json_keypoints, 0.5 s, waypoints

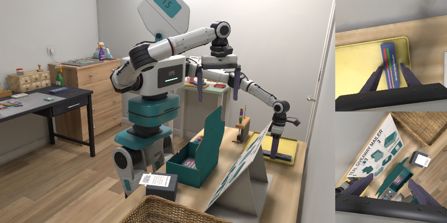R 480 -133 391, 4 3 -100, -75 -65 -5, 128. L 613 294 19, 0 0 -100, 17 -99 0, 66. Base. Camera 973 -1104 691, -58 75 -32, 79 61 2
{"right": {"points": [475.0, -136.6, 510.5, 535.7, -84.4, 394.5, 424.0, -181.2, 386.8]}, "left": {"points": [613.4, 294.6, 138.8, 620.4, 252.1, 18.9, 605.7, 336.6, 18.8]}, "base": [0.0, 0.0, 0.000]}

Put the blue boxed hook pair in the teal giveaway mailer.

{"left": {"points": [613.3, 294.8, 140.8, 617.6, 268.2, 20.8, 608.3, 321.2, 20.8]}, "base": [0.1, 0.0, 0.000]}
